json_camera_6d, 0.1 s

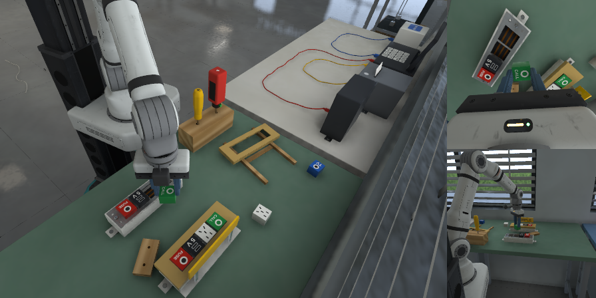R -135 98 633, -6 68 73, 100 0 8, 37. Camera 631, 7 -69 -72
{"arm": {"position": [-0.135, 0.098, 0.633], "rotation": [-0.054, -0.730, 0.681, 0.997, 0.002, 0.082], "gripper": 0.037}}

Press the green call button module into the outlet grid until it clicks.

{"arm": {"position": [-0.146, 0.066, 0.641], "rotation": [0.340, -0.675, 0.655, 0.938, 0.291, -0.187], "gripper": 0.027}}
